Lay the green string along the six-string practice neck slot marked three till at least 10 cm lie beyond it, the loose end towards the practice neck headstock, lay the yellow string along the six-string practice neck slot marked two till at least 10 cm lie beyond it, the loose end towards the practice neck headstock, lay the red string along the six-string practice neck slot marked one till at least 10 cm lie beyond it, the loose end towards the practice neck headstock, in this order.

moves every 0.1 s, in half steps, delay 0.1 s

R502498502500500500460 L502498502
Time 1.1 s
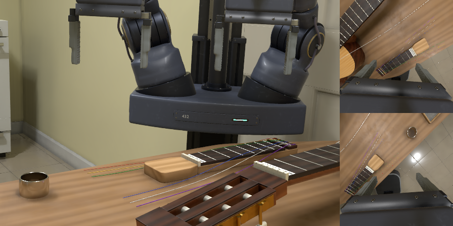C513 R470527461500600500400500508110e461446536 L533527462500600500400500508110e563445530

R502502500500502500460
R502510500500508500460
R502524496500516500500
R505538495500526500460
R507548491500532500460
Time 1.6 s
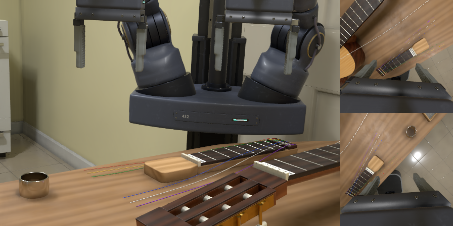C513 R470529461500600500401500511094e462447535 L533527462500600500400500508110e563445530

R507550491500536500460
R507550491500536500460
R507550491498534500464
R507550491498534500500
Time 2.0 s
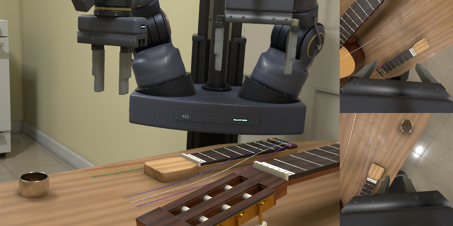C513 R471540459500600501407500537030e464450530 L533527462500600500400500508110e563445530

R507548493500534500500
R507550493500536500500
R505550493500534502500
R505550493500534502500
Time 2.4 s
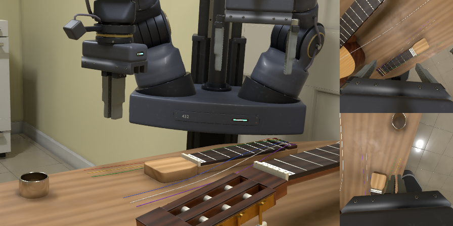C513 R473551456500600500419500559006e467454525 L533527462500600500400500508110e563445530

R507550493498534500500
R505550493498534500500
R505550495500534500500
R503540494500528500500
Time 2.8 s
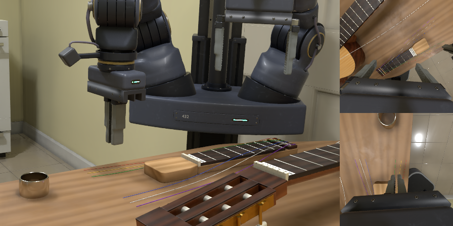C513 R474562455500600500436500577006e471458519 L533527462500600500400500508110e563445530

R502526496498518500500
R502514500498510500500
R502506502
R500502502
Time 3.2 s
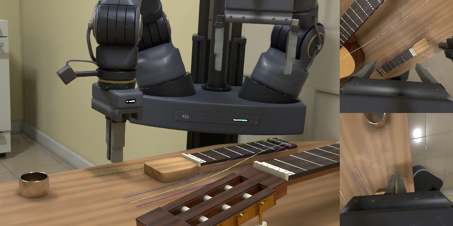C513 R474569454500600500449500586006e473462516 L533527462500600500400500508110e563445530

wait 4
R502498502
hold
hold
R502500502
R502514502500502500500
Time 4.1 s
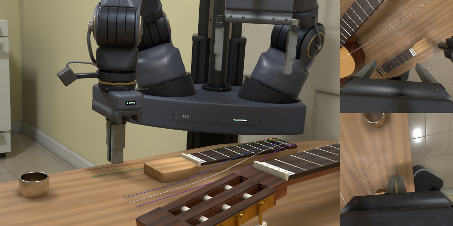C513 R474569454500600500449500586006e473462516 L533527462500600500400500508110e563445530

R502528502
R500528502
R500518502
R502508500
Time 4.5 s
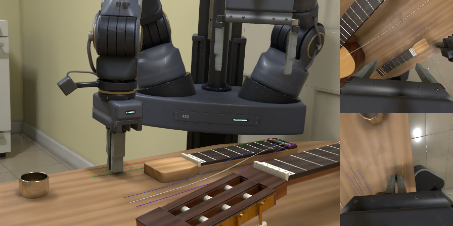C513 R474574454500600500450500586006e473464514 L533527461500600500400500508110e563445530

R502502500
R502498500500500500497
hold
hold
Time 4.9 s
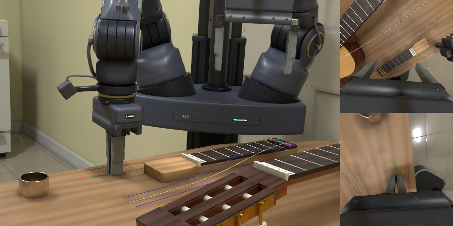C513 R474575454500600500450500586006e473465513 L533527462500600500400500508110e563445530

hold
hold
hold
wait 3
R500486500
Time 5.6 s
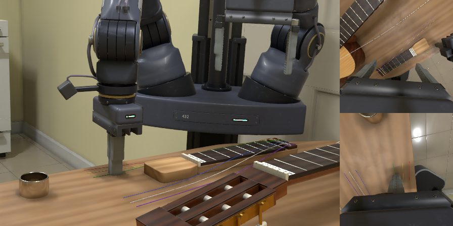C513 R474575454500600500450500586000e473465513 L533527462500600500400500508110e563445530

R500470498
R503456492500498500500
R508454487500494500500
R515462476500492500500
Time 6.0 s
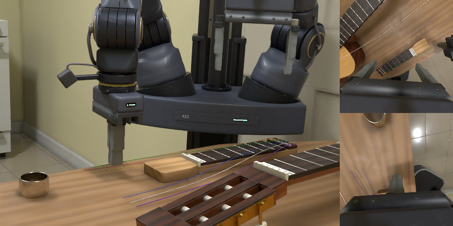C513 R475568452500600500449500586000e473463515 L533527462500600500400500508110e563445530

R520478468500490500500
R520496468500490500500
R515506474500492500500
R510510483
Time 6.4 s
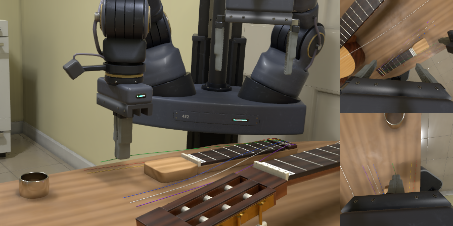C513 R478565446500600500443500582000e474464513 L533527461500600500400500508110e563445530

R507510493
R502504500498498500500
hold
hold
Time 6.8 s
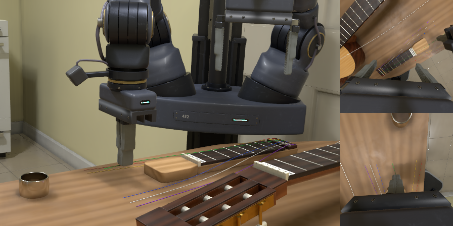C513 R479567444500600500441500581000e475467511 L533527462500600500400500508110e563445530

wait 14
R500500500
R502504496
R505510495500498502500
R507512493
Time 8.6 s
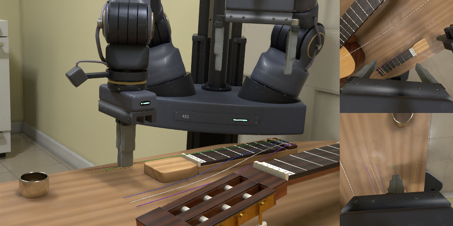C513 R480567444500600500441500581000e475467511 L533527462500600500400500508110e563445530

R507510493500496500500
R502506498
R500504504500500500500
hold
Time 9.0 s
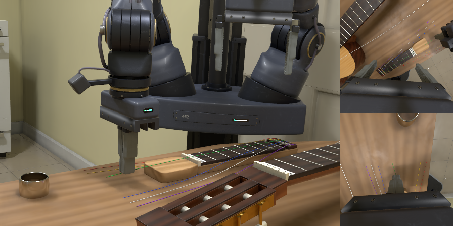C513 R480570443500600500440500580000e476469509 L533527461500600500400500508110e563445530

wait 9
R500498502500500500515
hold
hold
hold
hold
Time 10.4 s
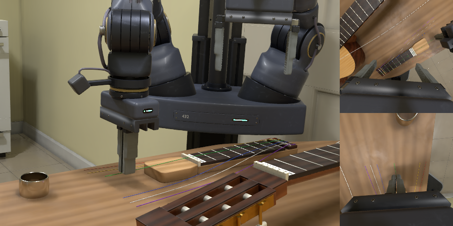C513 R480570443500600500440500580010e476469509 L533527462500600500400500508110e563445530

hold
hold
R496498498
R491498495
R491500495
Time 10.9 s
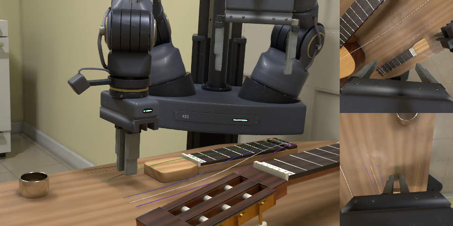C513 R480570443500600500440500580015e476469509 L533527462500600500400500508110e563445530

hold
R500498500
hold
R500498502
R495498509500502500500
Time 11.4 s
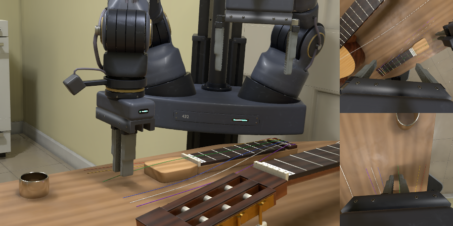C513 R479570442500600500440500580015e475470509 L533527462500600500400500508110e563445530

R486496518500504500494
R475496541500510500500
R467498571500518500500
R471498575500518500500
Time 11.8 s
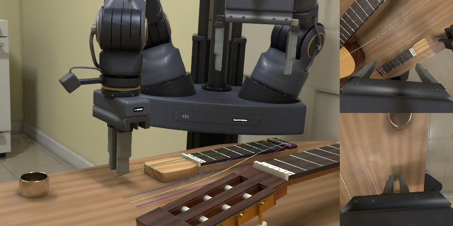C513 R477570444500600500442500581015e474467511 L533527462500600500400500508110e563445530

R481500556500512500500
R490504531500506500500
R496508514
R500506504
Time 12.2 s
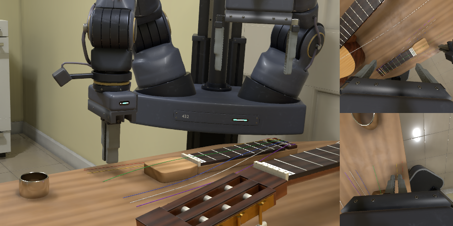C513 R471570457500600500451500587008e471460517 L533527462500600500400500508110e563445530

R502504502
hold
hold
R502500502
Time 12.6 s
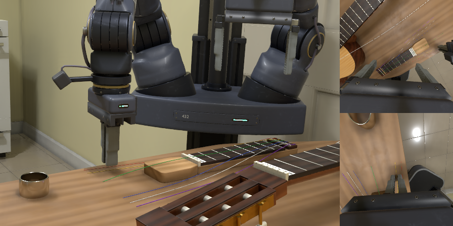C513 R471571457500600500451500587008e471461517 L533527462500600500400500508110e563445530

R500508502
R500514502
R500516500
R502512500
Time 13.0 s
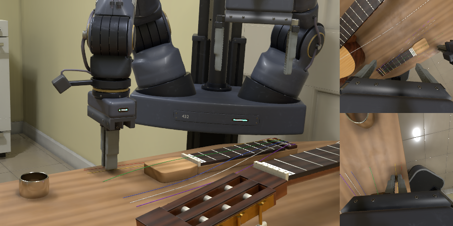C513 R471573457500600500451500587008e471462516 L533527462500600500400500508110e563445530

hold
hold
R500500502500500500497
hold
hold
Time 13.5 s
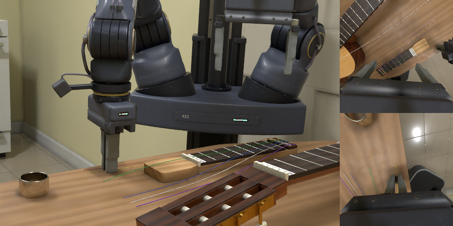C513 R471575457500600500451500587008e471463515 L533527462500600500400500508110e563445530

hold
R502500502
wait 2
R502498502
R502486500
R500472498
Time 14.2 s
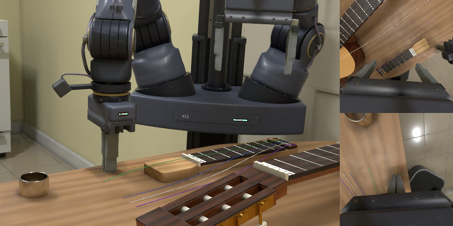C513 R471575457500600500451500587001e471463515 L533527462500600500400500508110e563445530

R503458488500498500500
R510452481500494500500
R520460466500490500500
R523478458500488500500
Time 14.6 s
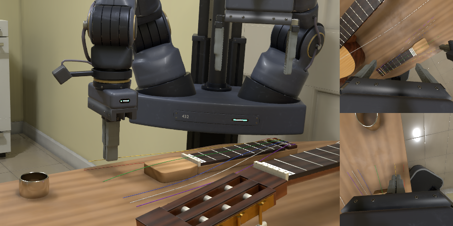C513 R472567455500600500449500586001e472460517 L533527462500600500400500508110e563445530

R525496459500488500500
R522506466500490500500
R515510480500492500500
R507508491
